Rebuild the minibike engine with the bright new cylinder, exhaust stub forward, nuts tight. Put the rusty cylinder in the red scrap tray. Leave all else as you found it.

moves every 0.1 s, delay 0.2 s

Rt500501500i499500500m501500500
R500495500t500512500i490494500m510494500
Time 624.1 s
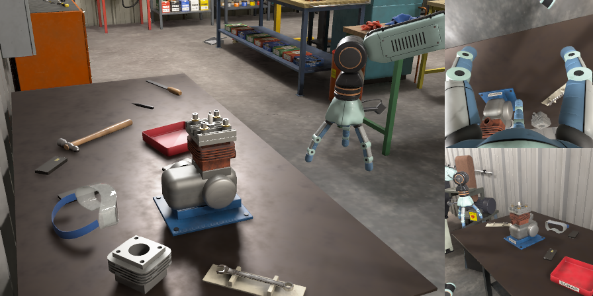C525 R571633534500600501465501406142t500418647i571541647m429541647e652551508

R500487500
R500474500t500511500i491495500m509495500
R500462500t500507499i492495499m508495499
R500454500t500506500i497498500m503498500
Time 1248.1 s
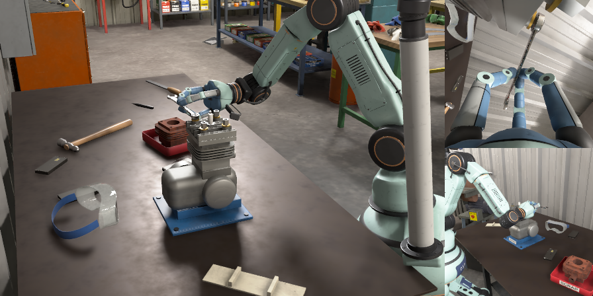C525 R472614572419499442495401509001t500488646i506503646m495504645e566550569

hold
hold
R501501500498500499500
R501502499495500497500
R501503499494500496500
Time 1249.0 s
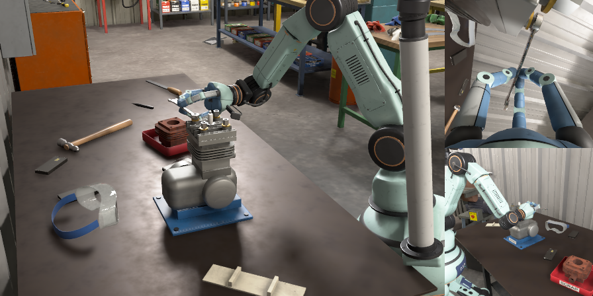C525 R472615572418498442490402517001t500488646i506503646m495504645e566551570

R501500500
R500499500
R500498500
R500496500
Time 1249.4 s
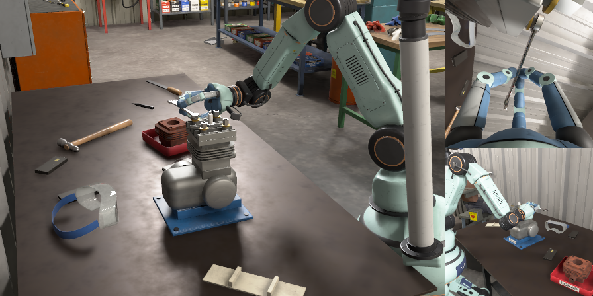C525 R472615572419498442490402518001t500488646i506503646m495504645e565551570

R500495500
R500496500
R500497500
hold
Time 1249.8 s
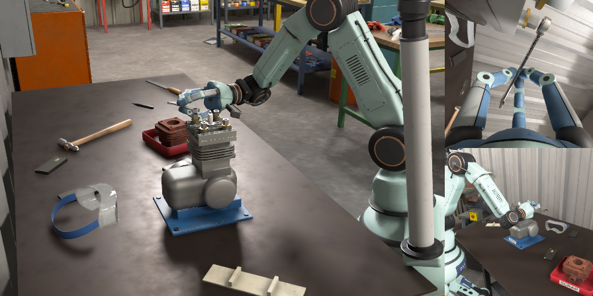C525 R472614572419498442490402518000t500488646i506503646m495504645e566551569

R500499500
hold
hold
hold
R500493500
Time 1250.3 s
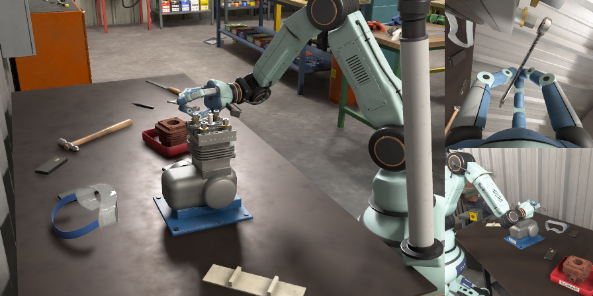C525 R472613572419498442490402518000t500488646i506503646m495504645e566550569

R500486500502500498500
R501482499505499493500
R501481499509499488500
R500478499513500483500
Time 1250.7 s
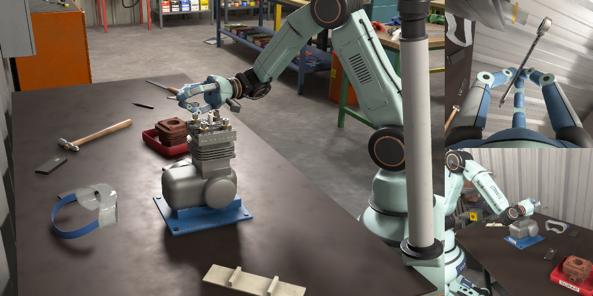C525 R472610572419501442487402516000t500488646i506503646m495504645e568549568

R500476497516500480500
R504478488519499478500
R508483478522499478500
R514491464524497481500
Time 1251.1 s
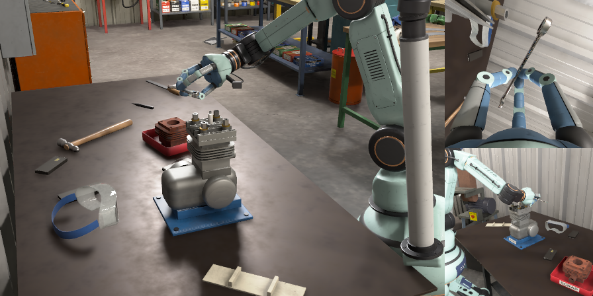C525 R473600570425539446458409493000t500488646i506503646m495504645e582540555

R519498454524495483500
R520501450524494483500
R520502449524492482500
R520503449524491482500
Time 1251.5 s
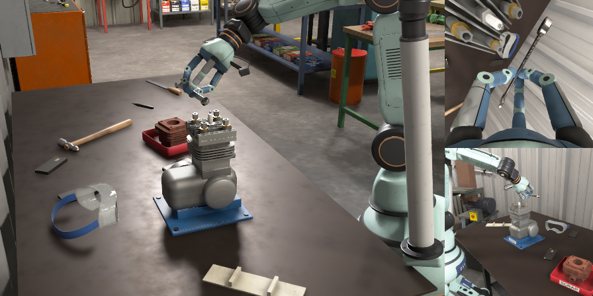C525 R480599552443573463438432461000t500488646i506503646m495504645e595536546

R520503450523491481500
R520502451522491481500
R519503451522491480500
R519504450521491479500
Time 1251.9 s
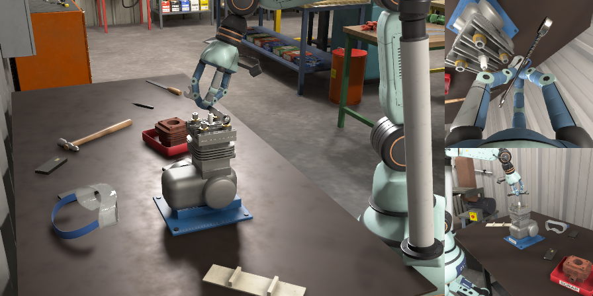C525 R489600530470594486431469435000t500488646i506503646m495504645e594537547

R519507448519490478500
R518514450517491479500
R517523454516492481500
R516532459513493484500
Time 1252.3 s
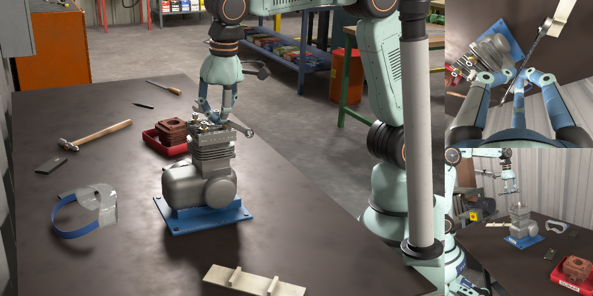C525 R496602511496599509436505423000t500488646i506503646m495504645e581540542

R514539463511494487500
R512543469509496490500
R510546472508497492500
R509547474507497494500
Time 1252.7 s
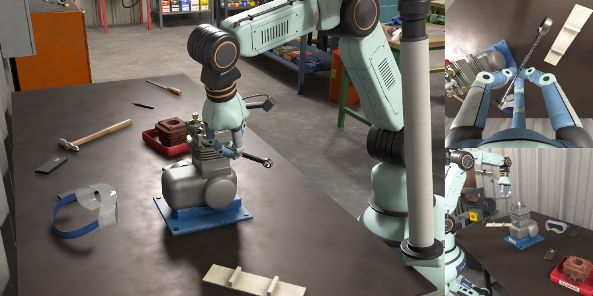C525 R503617495516594529448533421000t500488646i506503646m495504645e565547527

R508548475506498495500
R508548476506498495500
R508548475506498494500
R508547476506498495500
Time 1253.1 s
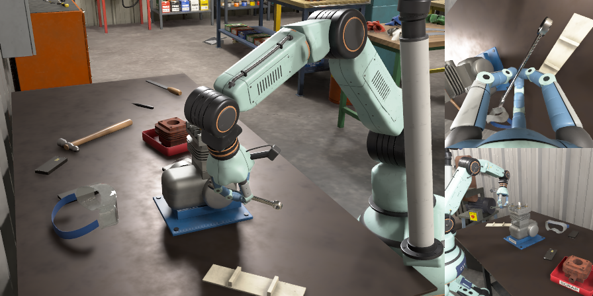C525 R507637484523589540454546424000t500488646i506503646m495504645e557556515

R508547476505498495500
R507543478505498495500
R506538481505498496500
R505529486503498497500
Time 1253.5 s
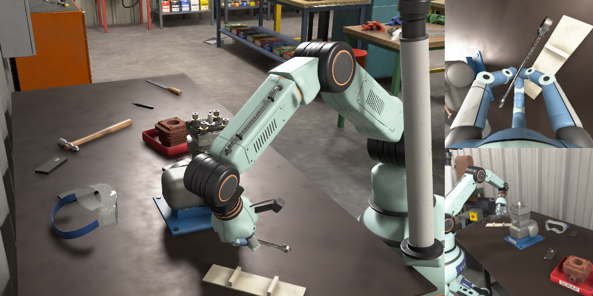C525 R510658473529582549461557427000t500488646i506503646m495504645e549569501

R504518491502499498500
R502508496
hold
hold
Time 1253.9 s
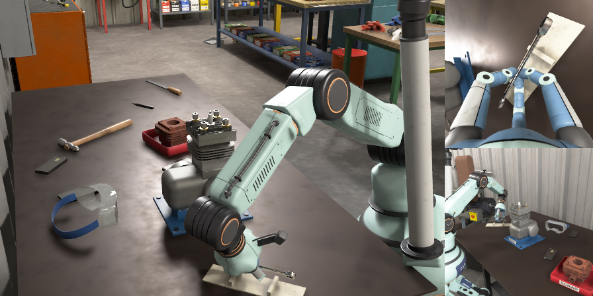C525 R512669468532578554465562430000t500488646i506503646m495504645e545581491

hold
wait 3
R499504500
R498507500
R498508500
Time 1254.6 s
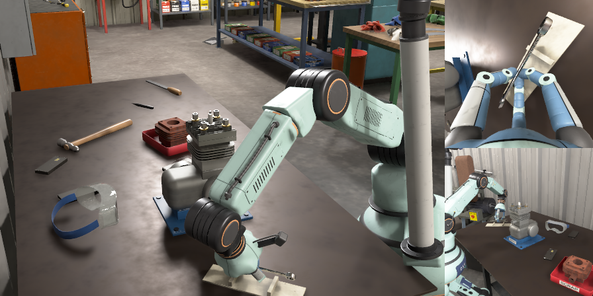C525 R512669468531579553465562430000t500488646i506503646m495504645e545581491

R499507500
R499506500
R500505500
hold
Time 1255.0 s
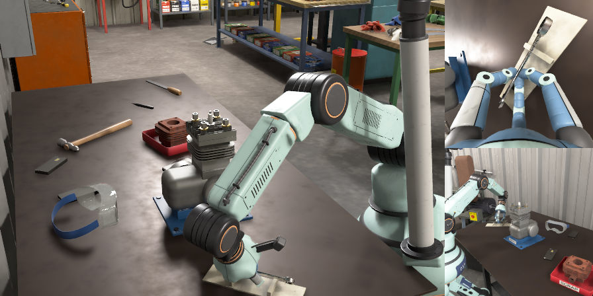C525 R512673468532578553465562430000t500488646i506503646m495504645e544583491

hold
hold
hold
hold
R499500499501500500500
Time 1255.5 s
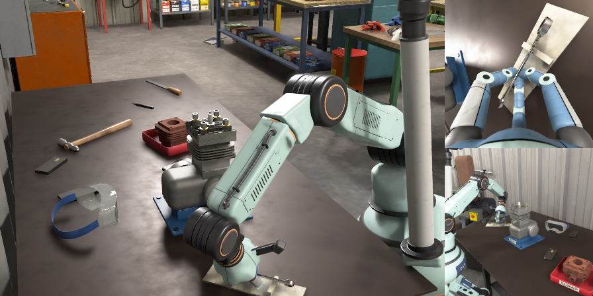C525 R512673468532579553465562430000t500488646i506503646m495504645e544584491

R499500498502500499500
R499501498502500499500
R500501499502500499500t500510495i488493492m512493492
R500501499t500503499i496498498m504497498
Rt500499500i501501500m499500500
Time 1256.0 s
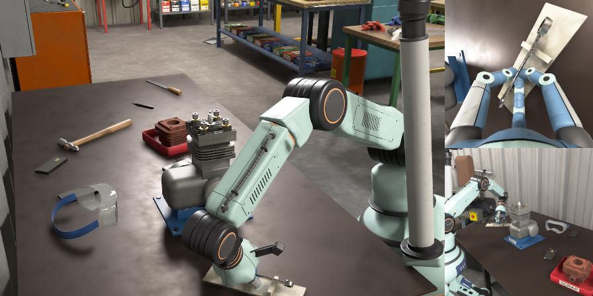C525 R511674467532577555466564431000t500488646i506503646m495504645e544586489

Rt500497500i503501500m497501500
Rt500495500i504502500m496502500
Rt500494499i507504500m493503500
Rt500496500i507504501m492504501
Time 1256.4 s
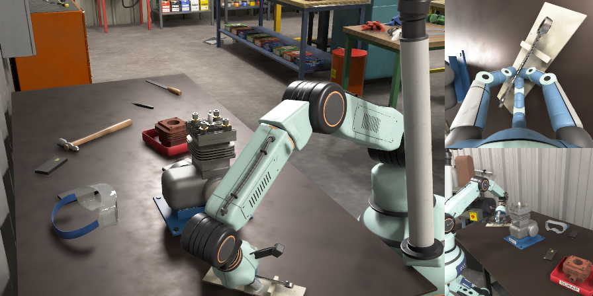C525 R511674467533576556466564431006t500486647i508505646m493505646e543587489

Rt500499500m491504501
Rt500501500m492504501
hold
Rt500501500m496503501
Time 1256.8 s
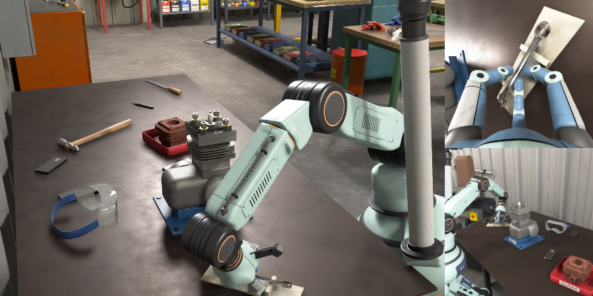C525 R511674467533576556466564431018t500481646i514508647m487507646e544586489

Ri501500500
hold
hold
Rm498502502
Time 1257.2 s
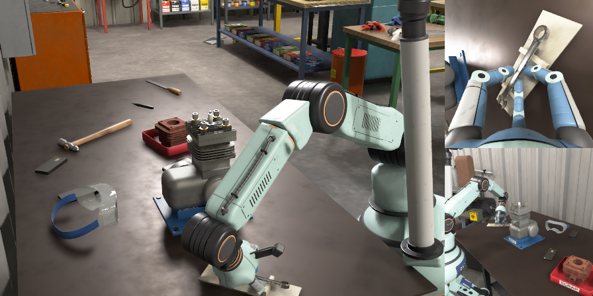C525 R511674467532576556466564431019t500482646i514509647m484509646e544586489

Ri502500500
hold
Ri502500500
Ri502500500m499502501
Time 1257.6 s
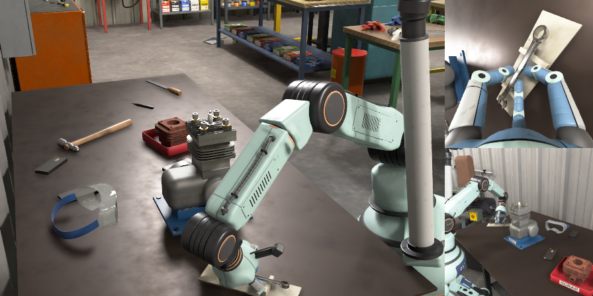C525 R511674467532577556466564431019t500483646i514509646m484509647e544586489

hold
R500500500i503501501
R500497497
R499494494t500492500i510505501m492506501
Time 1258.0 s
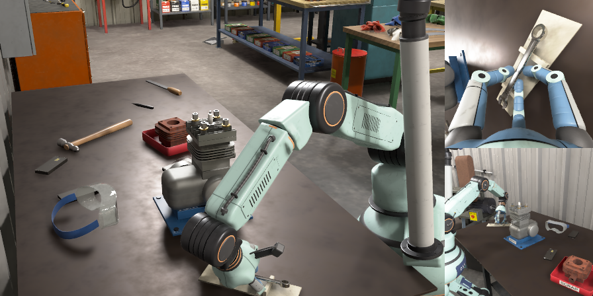C525 R511674467533576556466564432019t500483646i515508646m484509647e543586489

R498490493498500501500t500487500i515509500m486508500
R498486494496500502500i510506500m488506499
R499482497493500504500i505503500m494502499
R499481501491500505500m500499499
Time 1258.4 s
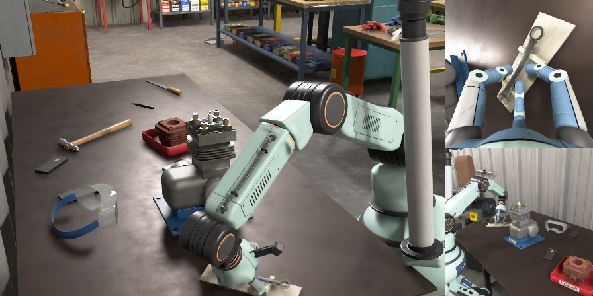C525 R511670465532578554465563430040t500474647i525514647m476515648e545585489

R499480502491500506500i499500500
R499480502490500506500
R499480502490500505500
R499479503490500505500
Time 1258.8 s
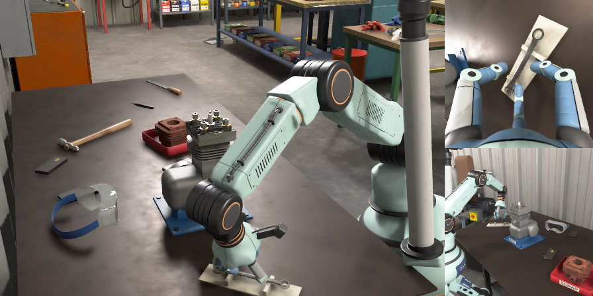C525 R510663464526585545461552424046t500470646i527515647m473516647e548575494

R499480502490500506500
R500481502491500505500
R500485502493500504500
R499490501495500503500
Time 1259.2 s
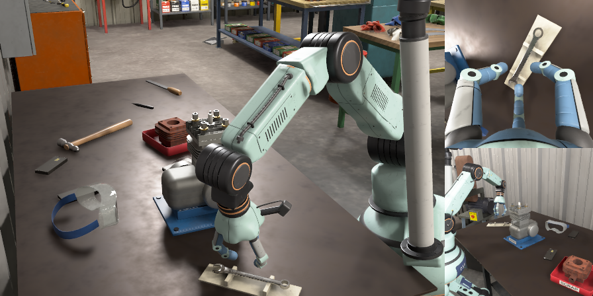C525 R510655465518593532458537417046t500470646i527515647m473515646e553564503

R499495500
R500498500499500500500
hold
hold
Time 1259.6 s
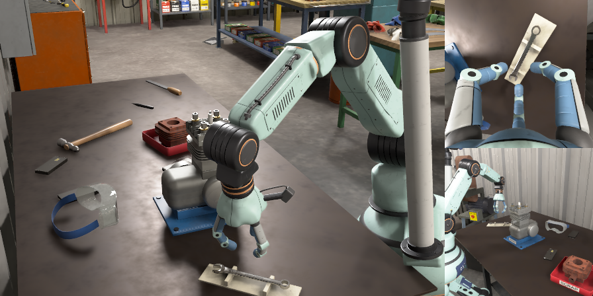C525 R509650465514596524456528415046t500470646i527515647m473515646e557558508

hold
hold
hold
hold
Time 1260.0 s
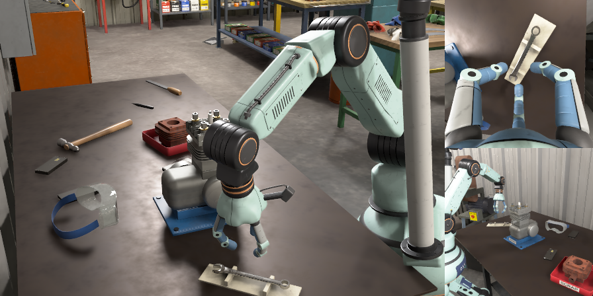C525 R509650465514596524456528414046t500470646i527515647m473515646e557558508

hold
hold
hold
hold
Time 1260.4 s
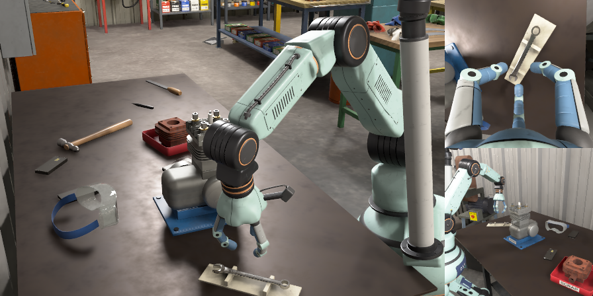C525 R509650465514596524456528414046t500470646i527515647m473515646e557558508

done
